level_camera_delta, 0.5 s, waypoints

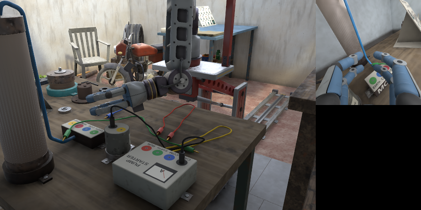R -181 277 692, -93 15 -33, -28 27 92, 23, tips 18 -20 146, 18 20 147, -18 20 147, -18 -20 146. Camera 395, 0 38 93, 100 1 0

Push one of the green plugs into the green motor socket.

R479478512469548461501t500500500i500500500m500500500r500500500
